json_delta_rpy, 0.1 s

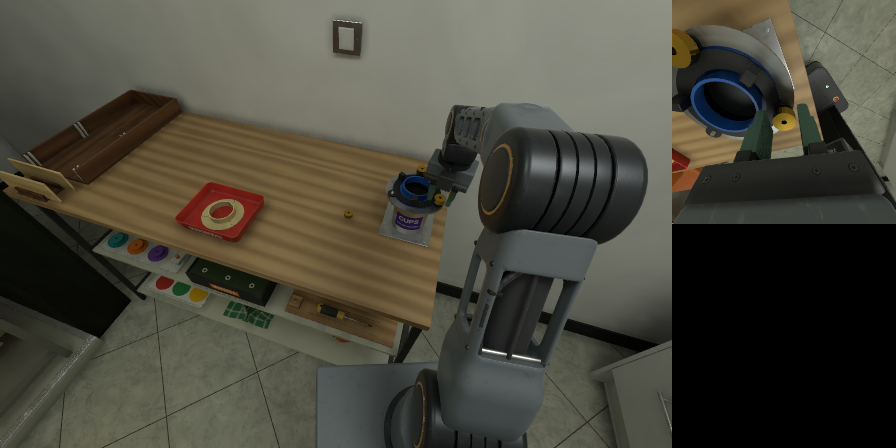R 517 -106 161, 2 -1 -100, -52 -86 -1, 33. Base. Head -2 50. Camera 17 164 661, 64 -2 -77, -4 -100 0

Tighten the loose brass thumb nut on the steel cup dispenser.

{"arm": {"position": {"x": 0.1, "y": 0.0, "z": 0.0}, "rotation": {"roll": 0.2, "pitch": 0.3, "yaw": -1.8}, "grip": 0.18}}
